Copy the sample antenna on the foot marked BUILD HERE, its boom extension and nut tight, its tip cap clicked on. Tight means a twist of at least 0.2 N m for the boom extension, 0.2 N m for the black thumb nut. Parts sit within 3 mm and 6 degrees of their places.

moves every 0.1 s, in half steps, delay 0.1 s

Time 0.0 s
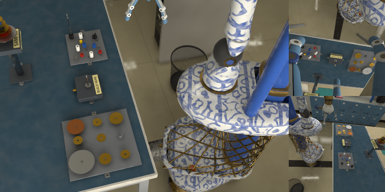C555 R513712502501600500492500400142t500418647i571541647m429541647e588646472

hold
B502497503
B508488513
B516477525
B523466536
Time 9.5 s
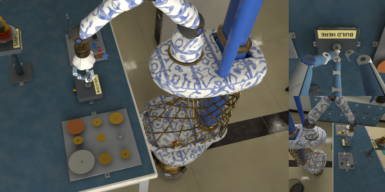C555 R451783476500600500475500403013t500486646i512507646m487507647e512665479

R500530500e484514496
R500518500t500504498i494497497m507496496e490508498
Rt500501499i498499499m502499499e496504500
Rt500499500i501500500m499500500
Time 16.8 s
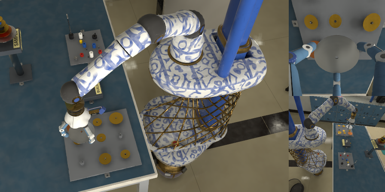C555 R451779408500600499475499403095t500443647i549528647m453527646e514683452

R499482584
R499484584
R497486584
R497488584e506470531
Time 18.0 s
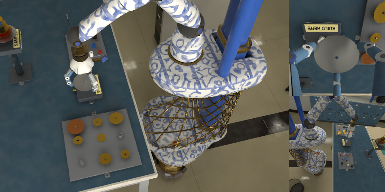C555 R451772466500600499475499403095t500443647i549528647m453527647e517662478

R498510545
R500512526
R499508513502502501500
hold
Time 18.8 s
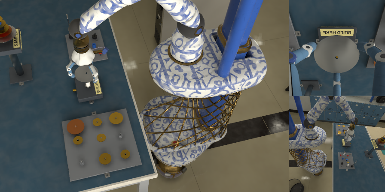C555 R450774476500600500474500403095t500443647i549528647m453527647e515662481

R498514499
R499510502
R499508502e497506492
R500506500
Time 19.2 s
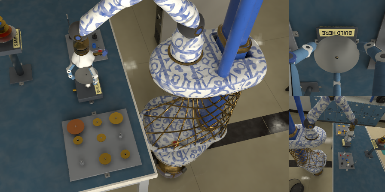C555 R450777476500600500474500403095t500443647i549528647m453527647e513663481

R501504498
hold
hold
hold
R500510500
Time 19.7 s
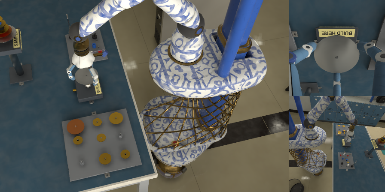C555 R450778476500600500474500403095t500443647i549528647m453527647e513664480

R500524500
R500534500
R500536500
R499528502
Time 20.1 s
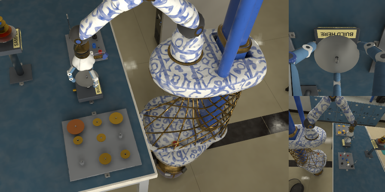C555 R450783476500600500475500403095t500443647i549528647m453527647e511666479

R499520502t500504500i494497500m505496500
R500508500t500501500i498499500m502499500
Rt500499500i501500500m500501500
Rt500499500i501501500m499501500
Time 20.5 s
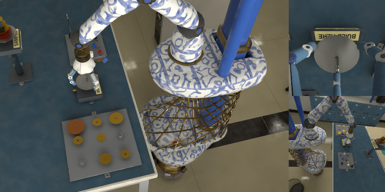C555 R450787476500600500474500403096t500443647i549528647m453527647e508668478

R500498500t500498500i502501500m498501500
Rt500497500i502501500m498501500
Rt500496500i503502500m496502500
Rt500498500m495502500
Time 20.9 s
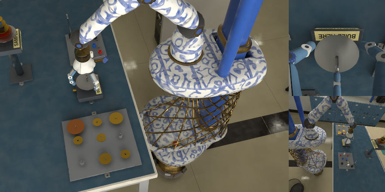C555 R450787476500600500474500403101t500440647i551529647m451528647e509668478

R500498500
R500486500m498501500
R500468500t500505500i499500500m502499500
R502452501t500510500i494497500m507496500
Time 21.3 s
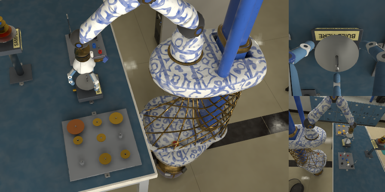C555 R450787476500600500474500403107t500438647i553530647m447530647e509667479

R500444504t500512500i490494500m510494500
R494454524500502500500i490494500m510494500
R489472547500504500500t500505500i490494500m510494500
R482488573501514498500t500503500i490494500m511494500
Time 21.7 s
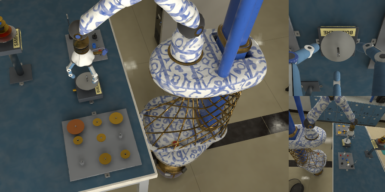C555 R450775478499600500474500403086t500450647i545526647m456525647e514663482

R477498590501522498500t500504500i490494500m511494500e480508522
R475508598500528500500t500509500i489494500m511494500e473512523
R475514600500532500500t500512500i489494500m511494500e467516527
R475520600500532500500t500512500i489494500m511494500e461522529
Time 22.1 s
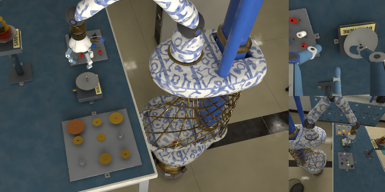C555 R445775496500600500460500408063t500456647i533519647m468518647e510664487

R475528598500530500500t500512500i489494500m510494500e459526530
R479536589502526501500t500512500i495497500m505497500
R480540576502520501500t500511500i495497500m504498500
R487538551501512503500t500503499i494497498m506497498
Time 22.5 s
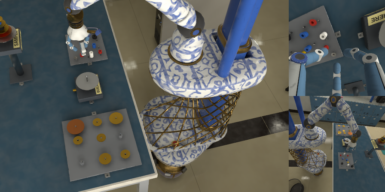C555 R440781517501600500440500420035t500472647i521512647m480512647e501669494

R493532525t500501500i499499500m501499500
R498518510t500502499i498499499m502499499
R498506504500500500500t500506499i495497498m505497498
Rt500502500i501500500m499501500
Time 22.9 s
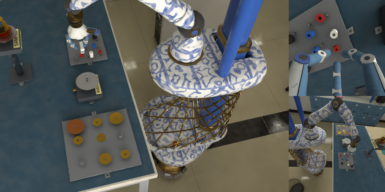C555 R438788525500600500436500423027t500476646i518510646m483510646e496674498

Ri502501501
R501500498
R502512501m498501501
R500526500
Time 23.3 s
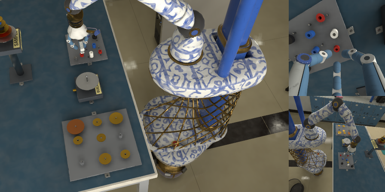C555 R438788525500600500436500423025t500479646i518510646m483510646e495674498

R500536500
R500540500
R502534501
R500522500
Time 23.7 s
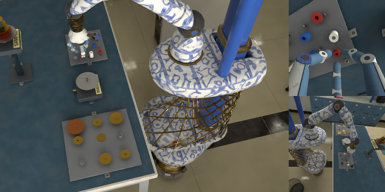C555 R438795525500600500436500423026t500479646i518510646m482511647e492678498

R500510500
hold
hold
R500500500t500504500i496498500m504498500
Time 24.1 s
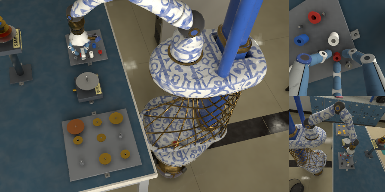C555 R438798525500600500436500423026t500479646i518510646m482511647e491679499

Rm504497500
Rt500504500i496498500m504497500
Rt500504500i496497500m505497500
Rt500504500i496497500m505498500
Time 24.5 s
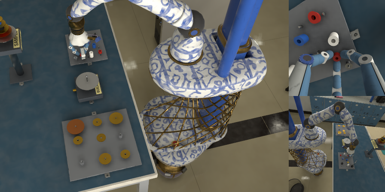C555 R438798525500600500436500423018t500483646i515508647m485508647e491679499

Rt500504500i495497500m505497500
Rt500502499i497498498m503498498
Rt500504498i494497496m506496496
R500494500
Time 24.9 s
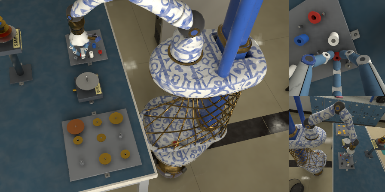C555 R438798525500600500436500423014t500485647i513507647m487507647e491679499

R500480500m506497497
R502462496
R503446488500498500500e526472485
R506434476500492500500e535466480
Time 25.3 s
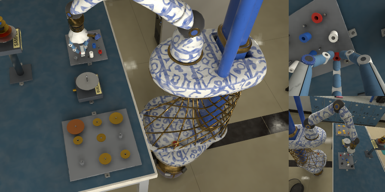C555 R438792524500600500436500423013t500485647i513507646m488507647e493677498

R512428457500486500500
R517432440501480498500
R520438428501476498500
R522448418501474498500
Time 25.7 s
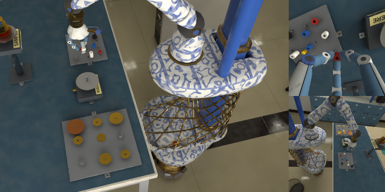C555 R441777514500600500446500416013t500485647i513507646m488507647e502668494

R522456414498474499500
R522466412498474499500
R524472408500474500500
R524480408501478498500
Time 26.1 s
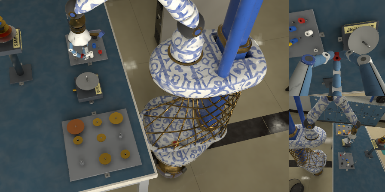C555 R446768495499600500464500407013t500485647i513507646m488507647e513661489

R522490414499484497500e521494470
R516502431498488499500
R511510453
R507514475
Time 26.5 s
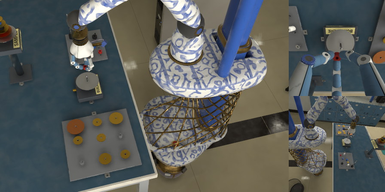C555 R450767478500600500475500403013t500485647i513507646m488507647e518659483

hold
hold
hold
R499514502
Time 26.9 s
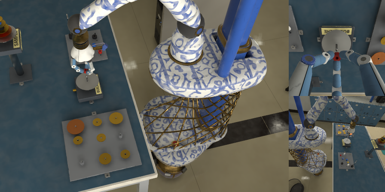C555 R451769476500600500475500403013t500485647i513507646m488507647e518660482

R499528502
R499528502
R499520502
R500514500
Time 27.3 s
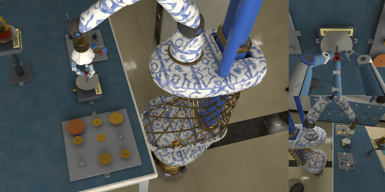C555 R451774476500600500475500403013t500485647i513507646m488507647e516662481

R500512500i495498498m505498497
hold
hold
hold
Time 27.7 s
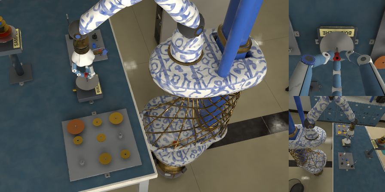C555 R450776476500600500475500403013t500485647i513507646m487507646e514663481

R500512500
R500524500
R500532500
R502532501
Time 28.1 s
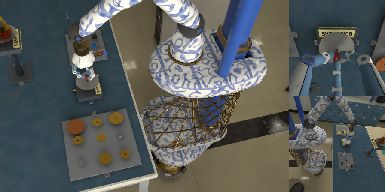C555 R450779476500600500475500403013t500485647i513507646m487507646e513664480

R500526500
R500518500t500503498i497498498m504498498
Rt500501500i499499500m501499500
R500500500t500499500i501500500m499500500
